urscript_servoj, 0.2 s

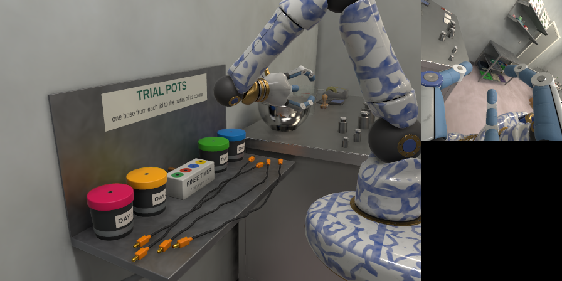R joints -31 18 -21 121 -51 109 -132, 302 -132 330, -50 -86 -7, -87 49 11, 54, tips 0 -43 147, 27 16 147, -27 16 147. Torso joints 534. Base. Camera 29 841 484, 49 -82 -29, -86 -51 -2
servoj([-0.5485, 0.3134, -0.3640, 2.1179, -0.8923, 1.9038, -2.3080])
rq_move(158)
set_thumb([0.000, -0.043, 0.147])
set_index([0.027, 0.016, 0.147])
set_middle([-0.027, 0.016, 0.147])
set_torso([0.534])
set_base([0.000, 0.000, 0.0000])

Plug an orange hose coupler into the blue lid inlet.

servoj([-0.5512, 0.3104, -0.3631, 2.1207, -0.8903, 1.9067, -2.3049])
rq_move(181)
set_thumb([0.000, -0.031, 0.147])
set_index([0.023, 0.013, 0.147])
set_middle([-0.023, 0.013, 0.147])
set_base([0.023, -0.012, 0.0000])
